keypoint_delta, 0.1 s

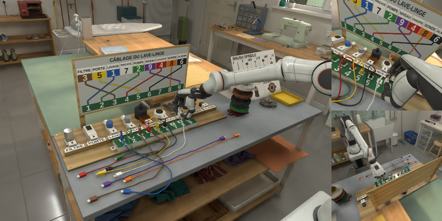R 108 641 1024, -21 97 -7, -52 -5 85, 2, tips 22 50 154, 26 82 157, 9 65 87, -14 62 77, -32 60 71. Base. Camera 727, 3 51 86, 100 -6 0

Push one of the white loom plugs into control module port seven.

R495506500497500505502500497t501511495i502488494m500500501r499500501l501500500 B500500500
